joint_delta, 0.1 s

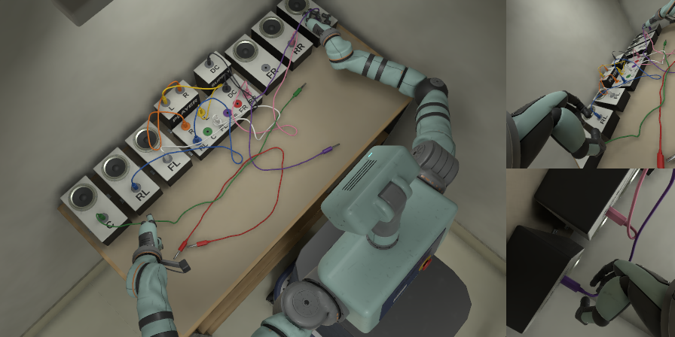R joints 37 63 -25 84 -7 -47 24, 669 -531 106, 48 -85 -22, 88 46 11, 12, tips 14 22 91, 14 57 91, 5 37 63. L joints 103 114 -92 123 121 -36 7, 486 327 221, 15 -19 -97, -87 45 -22, 12, tips 14 -22 90, 14 -57 91, 6 -36 62. Torso joints 160. Base. Camera 132 350 1421, 23 -24 -94, -73 -68 0

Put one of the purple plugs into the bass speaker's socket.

R491520499559551450500501t500500500i500501500m499500501 L491424515513419511650499t500500500i500500500m500500500 B500500500
